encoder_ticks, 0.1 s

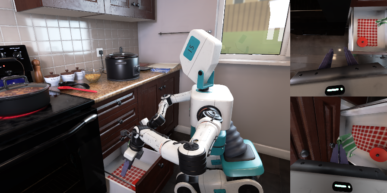R joints 72 16 -96 108 22 -98 24, 531 -48 545, 75 -15 -65, -59 29 -75, 4. L joints 107 80 -114 125 75 -66 -140, 443 341 580, 37 -5 -93, -13 -99 0, 45. Torso joints 19. Base. Camera 116 1051 1226, 27 -91 -31, -96 -27 -3
2867,2231,951,3272,2299,938,2316,4,3269,2964,756,3465,2898,1298,454,45,19,0,0,2048

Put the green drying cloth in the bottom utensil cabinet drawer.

2842,2227,944,3236,2296,936,2342,0,3269,2964,755,3465,2898,1298,455,45,20,0,0,2048
